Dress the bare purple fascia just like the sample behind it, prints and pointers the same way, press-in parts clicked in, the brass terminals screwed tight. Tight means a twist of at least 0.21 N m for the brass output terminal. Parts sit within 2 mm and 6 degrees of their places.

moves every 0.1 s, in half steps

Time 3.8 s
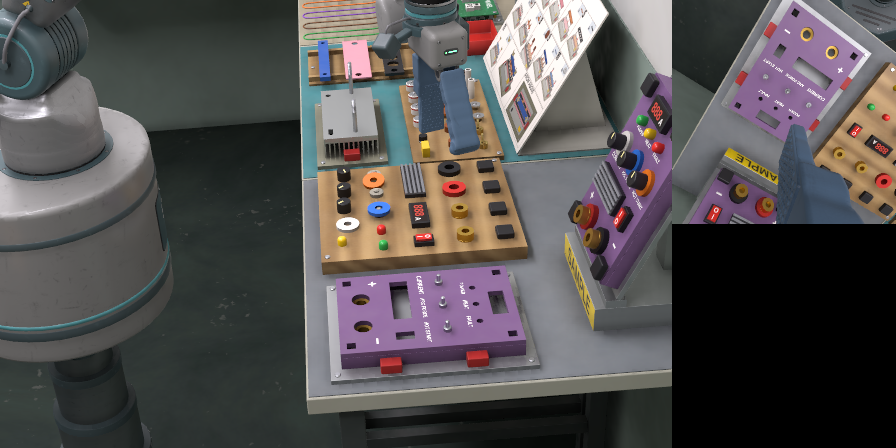C533 R519673569500600501468499595090e436569597

hold
hold
hold
hold
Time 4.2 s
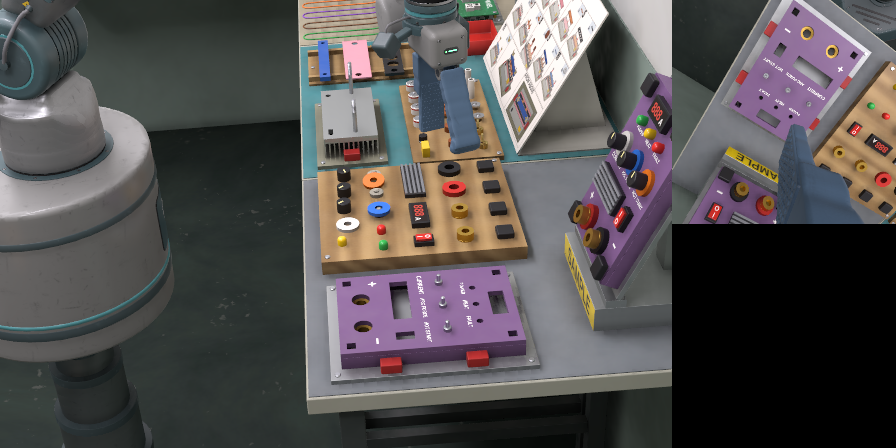C533 R519672569500600501468499595090e437569597

hold
hold
R497500514500494500460
R501502530500488500460
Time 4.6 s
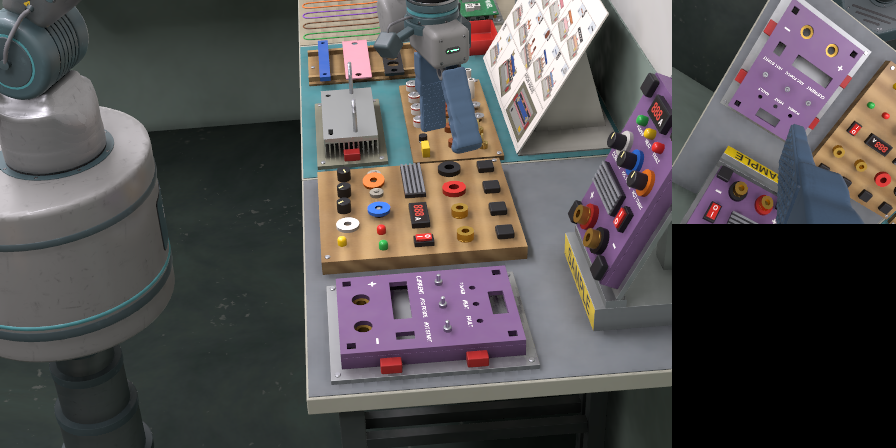C533 R519673570500600501466499594090e437569597

R502506549500482500460
R504510563502476501460
R504514578502468501478
R504516588502464501500
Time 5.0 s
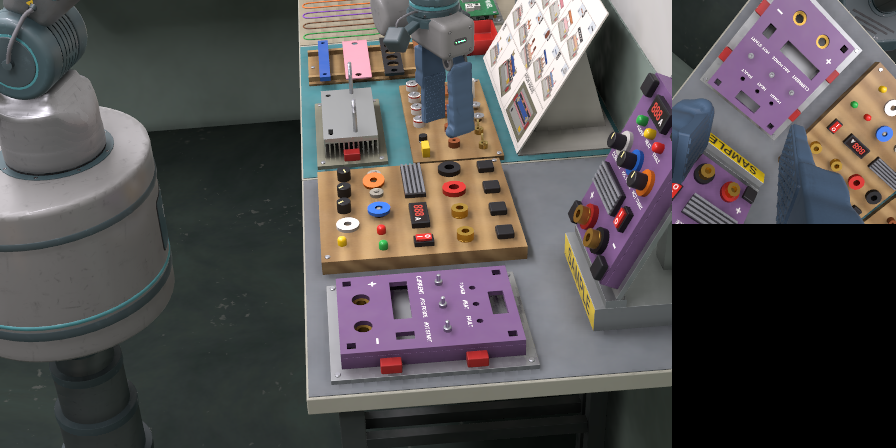C533 R521675582499600501451498587047e438569602

R505516594502462501500
R504518596503462502500
R506518595503462502500
R505516595504462501500
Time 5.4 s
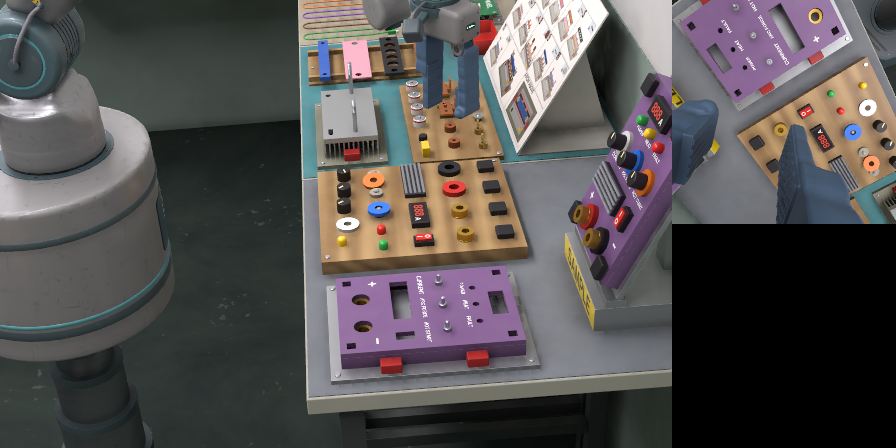C533 R522679599497600502431497573047e441570609

R506516596503462500500
R503518595501460502500
R504518595501460502500
R506516594502462503500
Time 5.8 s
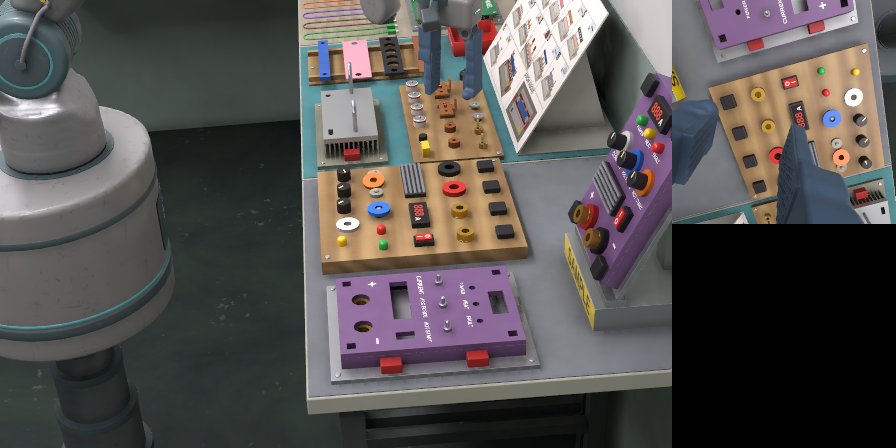C533 R524683621495600502412495547047e444572618

R506516595504462503500
R506518594503462501500
R505518594503462501500
R505516593501464502500
